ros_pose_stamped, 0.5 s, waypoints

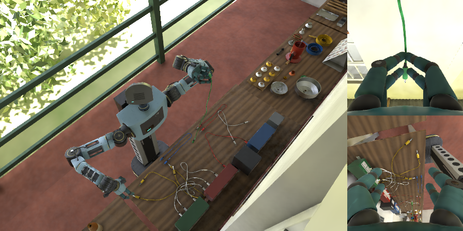R 298 -409 1137, 5 27 -96, -98 18 0, 88, tips 19 -52 131, 19 52 131, -19 52 132, -19 -52 132. L 336 262 1584, 99 0 15, 0 100 0, 0, tips 18 5 131, 19 -5 132, -19 -10 131, -19 11 131. Base. Camera 833 -454 2594, -40 35 -85, 72 70 -5
right_pose: {position: {x: 0.2982, y: -0.4088, z: 1.1374}, orientation: {x: -0.636, y: 0.760, z: 0.088, w: 0.104}}
right_gripper: {position: 0.0878}
right_thumb: {thumb_x: 0.0185, thumb_y: -0.0519, thumb_z: 0.1311}
right_index: {index_x: 0.0186, index_y: 0.0521, index_z: 0.1312}
right_middle: {middle_x: -0.0186, middle_y: 0.0522, middle_z: 0.1316}
right_ring: {ring_x: -0.0186, ring_y: -0.0523, ring_z: 0.1316}
left_pose: {position: {x: 0.3356, y: 0.2618, z: 1.5838}, orientation: {x: 0.001, y: 0.652, z: 0.001, w: 0.758}}
left_gripper: {position: 0.0000}
left_thumb: {thumb_x: 0.0181, thumb_y: 0.0047, thumb_z: 0.1309}
left_index: {index_x: 0.0186, index_y: -0.0049, index_z: 0.1322}
left_middle: {middle_x: -0.0186, middle_y: -0.0099, middle_z: 0.1306}
left_ring: {ring_x: -0.0186, ring_y: 0.0109, ring_z: 0.1311}
base: {forward: 0.0000, left: 0.0000, turn_left: 0.000}

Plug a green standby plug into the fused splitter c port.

right_pose: {position: {x: 0.2987, y: -0.4103, z: 1.1368}, orientation: {x: -0.636, y: 0.760, z: 0.088, w: 0.103}}
right_gripper: {position: 0.0881}
right_thumb: {thumb_x: 0.0187, thumb_y: -0.0521, thumb_z: 0.1310}
right_index: {index_x: 0.0186, index_y: 0.0526, index_z: 0.1310}
right_middle: {middle_x: -0.0186, middle_y: 0.0527, middle_z: 0.1309}
left_pose: {position: {x: 0.3364, y: 0.2596, z: 1.5840}, orientation: {x: 0.001, y: 0.652, z: 0.001, w: 0.758}}
left_thumb: {thumb_x: 0.0182, thumb_y: -0.0139, thumb_z: 0.1212}
left_index: {index_x: 0.0186, index_y: 0.0249, index_z: 0.1133}
left_middle: {middle_x: -0.0186, middle_y: 0.0154, middle_z: 0.1160}
left_ring: {ring_x: -0.0186, ring_y: -0.0159, ring_z: 0.1156}
base: {forward: 0.0003, left: 0.0008, turn_left: 0.000}
